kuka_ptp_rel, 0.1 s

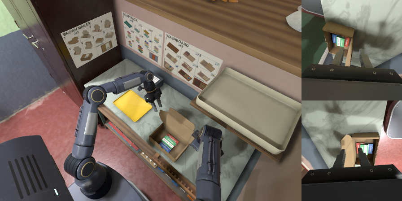R joints -1 28 16 85 -22 59 -68, 547 -133 1026, 22 19 -96, -97 3 -22, 34. L joints 15 48 23 58 -6 80 -78, 593 178 978, -6 -51 -86, 98 11 -14, 40. Torso joints 485. Base. Camera 125 -199 1845, 44 41 -80, 69 -73 0

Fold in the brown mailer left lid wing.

L: PTP_REL {A1 -0.06, A2 0.21, A3 -0.10, A4 1.33, A5 -0.12, A6 -1.70, A7 0.20}
